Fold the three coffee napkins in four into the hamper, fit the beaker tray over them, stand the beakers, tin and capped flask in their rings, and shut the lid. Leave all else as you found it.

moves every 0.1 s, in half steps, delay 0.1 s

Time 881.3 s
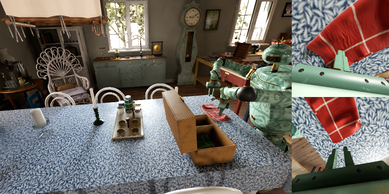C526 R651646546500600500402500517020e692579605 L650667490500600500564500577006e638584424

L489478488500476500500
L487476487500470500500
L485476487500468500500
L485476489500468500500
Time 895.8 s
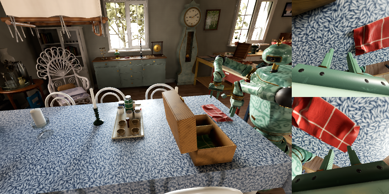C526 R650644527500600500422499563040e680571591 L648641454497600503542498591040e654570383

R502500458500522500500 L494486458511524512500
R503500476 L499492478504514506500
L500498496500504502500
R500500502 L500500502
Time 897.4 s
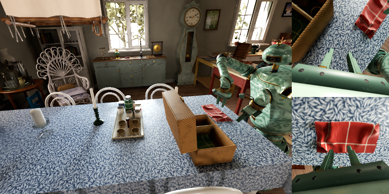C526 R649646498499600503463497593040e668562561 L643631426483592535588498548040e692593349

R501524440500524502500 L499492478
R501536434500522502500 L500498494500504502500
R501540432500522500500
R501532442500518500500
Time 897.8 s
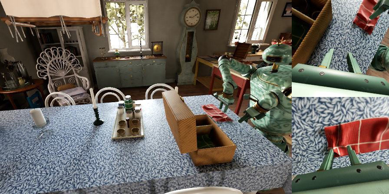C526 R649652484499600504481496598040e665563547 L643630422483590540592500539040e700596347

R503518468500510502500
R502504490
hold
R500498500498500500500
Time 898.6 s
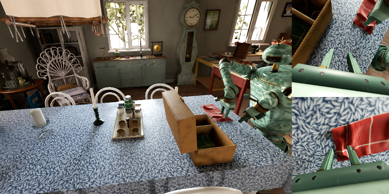C526 R648659478500600504489496599040e663569537 L643630422482590540592500539040e699596347

R494532498500504500500
R498530500
R500526500
R500514500
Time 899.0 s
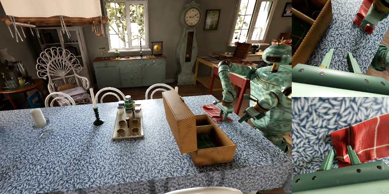C526 R647665478500600504491496600040e662572536 L643630422482590540592500539040e699596347

hold
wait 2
R502502500
R502506500
R502508500
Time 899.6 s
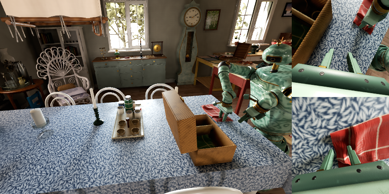C526 R647666478500600504491496600040e662574536 L643630422482590540592500539040e699596347

R500506500
R500506500
R502506502
R502508502
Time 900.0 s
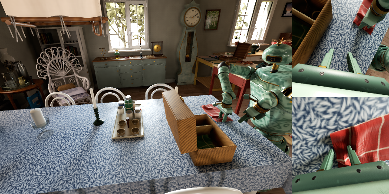C526 R647668478500600504491496600040e661575536 L643630422483590540592500539040e699596347

R500508500
R500506500
R500500500
hold
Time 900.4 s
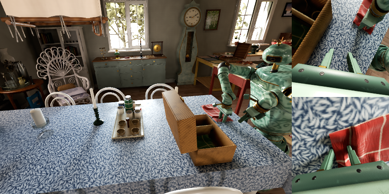C526 R647669478500600503491497600040e661576536 L643630422482590540592500539040e699596347

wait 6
R500502500
R500504500
hold
hold
R500504500502500500494
hold
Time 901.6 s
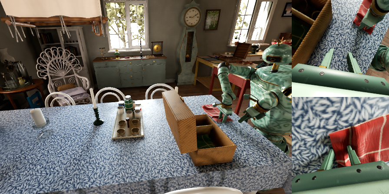C526 R647669478500600503491497600039e661576536 L643630422482590540592500539040e699596347

hold
hold
R500504500500500502495
hold
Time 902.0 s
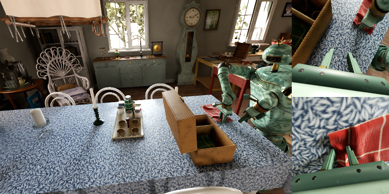C526 R647669478500600504491496599028e661576535 L643630422482590540592500539040e699596347

hold
hold
R500506500500500500494
hold
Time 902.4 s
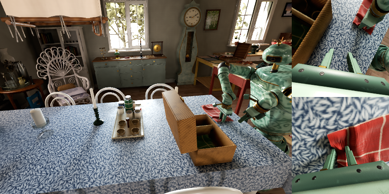C526 R647669478499600504491496600022e661576535 L643630422482590540592500539040e699596347

R500504502
hold
R500504500500500500494
hold
R502504500
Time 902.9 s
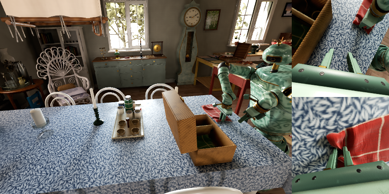C526 R647669478499600504491496600017e661576535 L643630422482590540592500539040e699596347

hold
R502504500500500500494
hold
hold
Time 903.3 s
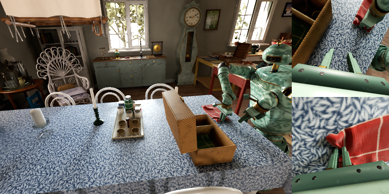C526 R647669478499600504491496599011e661575535 L643630422482590540592500539040e699596347

hold
R502506500500500500497
R502506500500500500497
R502504500500500500497
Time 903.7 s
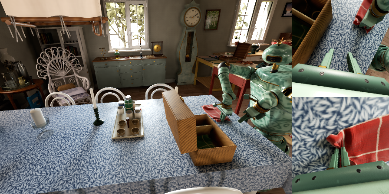C526 R647669478499600504491496599007e661575535 L643630422482590540592500539040e699596347

hold
hold
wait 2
R502506500500500500490
hold
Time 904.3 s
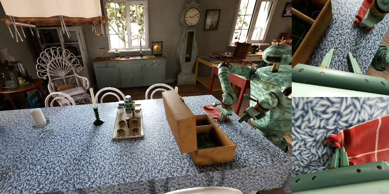C526 R647669478499600504491496599003e661575535 L643630422482590540592500539040e699596347

hold
R502504500
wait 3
R500494500498498498500
R502486500496494496500
R502478502
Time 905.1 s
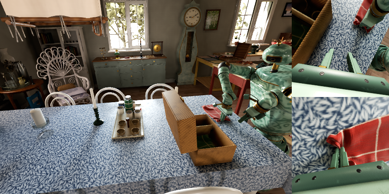C526 R647668478500600503490496599003e661575536 L643630422483590540592500539040e699596347

R502472504496498498500
R500468504496500500500
R500468506496500500500
R500470506494500498500
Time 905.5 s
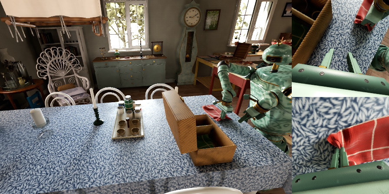C526 R647662479500600501488499599003e662571540 L643630422482590540592500539040e699596347

R500472510494500498500
R499472512494500498500
R499472512494500498500
R501472512494500500500
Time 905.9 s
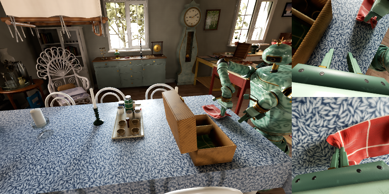C526 R647656481501600496488504599003e663569546 L643630422482590540592500539040e699596347

R500476510494500500500
R500484506
hold
hold
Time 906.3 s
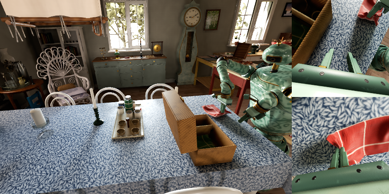C526 R647652482501600493488507599003e664567550 L643630422482590540592500539040e699596347

hold
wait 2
R499488514492500498500
R497478528486500499500
R498474536484500497500
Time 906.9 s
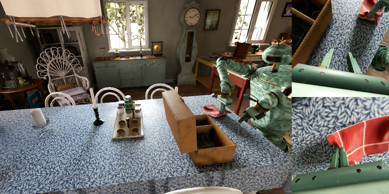C526 R646651483501600491488509599003e664567552 L643630422483590540592500539040e699596347

R498474536484500497500
R498472534482500497500
R498474534482500497500
R498482536484500497500
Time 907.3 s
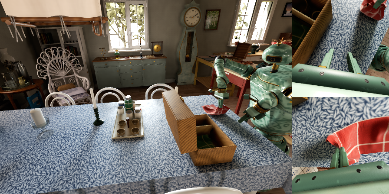C526 R646645491503598478488522597003e668568567 L643630422483590540592500539040e699596347

R496488538484500497500
R496492540482500497500
R496492540480500497500
R496490538482500499500
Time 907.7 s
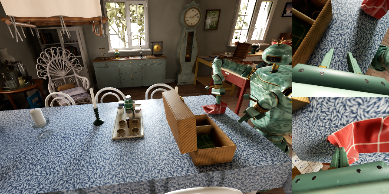C526 R645642499505594466489535593003e672573582 L643630422483590540592500539040e699596347

R496492540482500497500
R496502544480500497500
R494512552478500497500
R494516554476500497500
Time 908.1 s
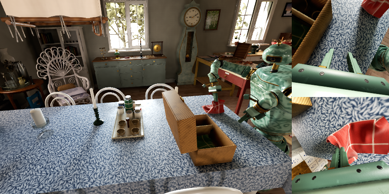C526 R644641508506588452490548587003e680581594 L643630422482590540592500539040e699596347

R494516550478500497500
R497510532488500499500
hold
R500500498500500500500
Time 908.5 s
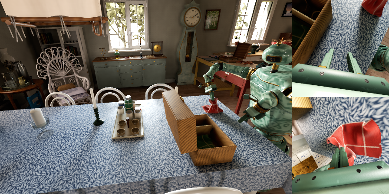C526 R643645519507580440491560579003e688590604 L643630422483590540592500539040e699596347

R500500498
hold
hold
hold
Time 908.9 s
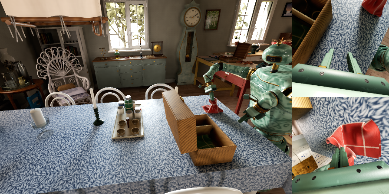C526 R643645519507580440491560579003e688590603 L643630422483590540592500539040e699596347

hold
hold
hold
hold
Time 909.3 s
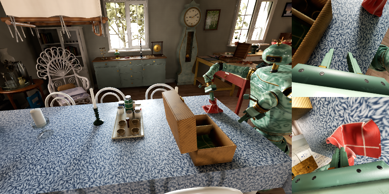C526 R643645518507580440491560579003e688590603 L643630422483590540592500539040e699596347

hold
R500508510494500498500
R499518518488500499500
R497524522486500499500
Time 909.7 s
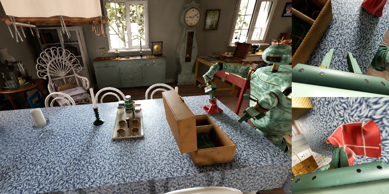C526 R643645519508579439491561578003e688591604 L643630422482590540592500539040e699596347

R497524524488502499500
R499522524488500499500
R499522522488500499500
R497526522490500498500e512518507
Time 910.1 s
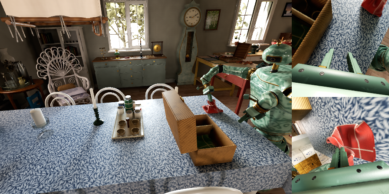C526 R642651525508572431492570571003e693599608 L643630422482590540592500539040e699596347

R497528520492500498500
R500516510494500500500
R500506504
hold
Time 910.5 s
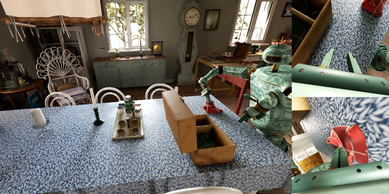C526 R642656528509568427492573567003e694602608 L643630422483590540592500539040e699596347

R502498500
hold
hold
R498512508496500498500
R499526516492500498500
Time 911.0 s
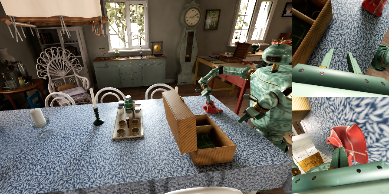C526 R642656528508568427492573568003e695602608 L643630422482590540592500539040e699596347

R499534518
R499534516
R498522510
hold
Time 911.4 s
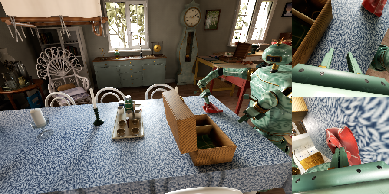C526 R641662532509565425493576565003e696606609 L643630422483590540592500539040e699596347

hold
hold
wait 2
R502498504
R502500510
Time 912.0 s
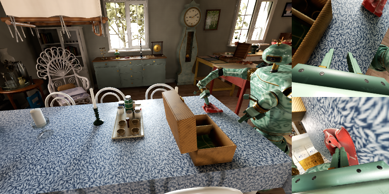C526 R641663532509565425493576565003e696607609 L643630422483590540592500539040e699596347

R501500514
R501500512500500500513
R500500508
hold
